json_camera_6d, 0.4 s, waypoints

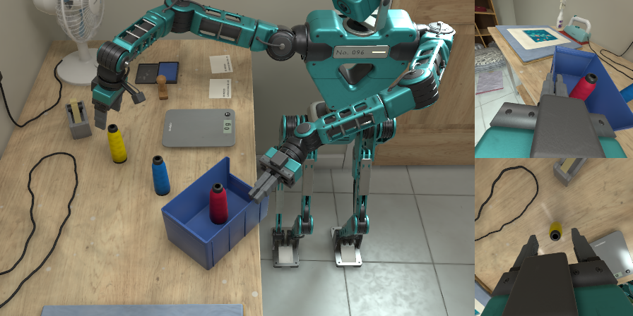R -349 -116 1372, -25 60 76, 33 -68 65, 68. L 45 91 1224, -64 69 -33, -75 -48 46, 7. Camera 1075, 0 -69 -72
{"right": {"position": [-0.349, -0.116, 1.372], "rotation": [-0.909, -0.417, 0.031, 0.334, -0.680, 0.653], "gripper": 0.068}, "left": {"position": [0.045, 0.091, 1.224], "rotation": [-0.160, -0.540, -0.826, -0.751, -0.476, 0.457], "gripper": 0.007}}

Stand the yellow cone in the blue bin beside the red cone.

{"right": {"position": [-0.349, -0.059, 1.433], "rotation": [-0.907, -0.419, 0.029, 0.334, -0.679, 0.654], "gripper": 0.065}, "left": {"position": [0.045, 0.091, 1.224], "rotation": [-0.160, -0.541, -0.825, -0.752, -0.475, 0.457], "gripper": 0.000}}
